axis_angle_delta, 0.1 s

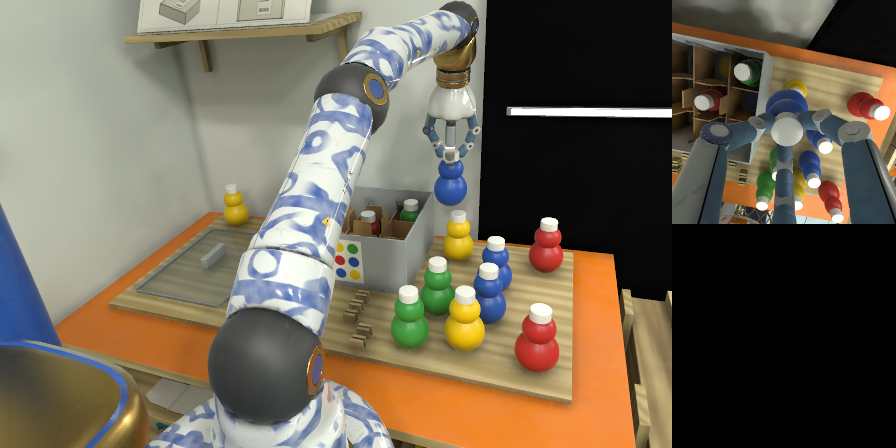R 709 -42 263, 19 7 -98, -31 -94 -13, 26, tips 0 -19 147, 21 12 147, -16 10 147. Base. Camera -252 -242 617, 80 39 -45, 39 -92 -9

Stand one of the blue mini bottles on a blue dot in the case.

position: -1.8 5.4 -0.2; rotation: 0.15 0.30 0.94 9.1; gripper: 1.1; thumb: 0.0 1.2 -0.5; index: -1.5 -1.1 -0.8; middle: 1.3 -0.8 -0.7
base: 0.0 0.0 0.0
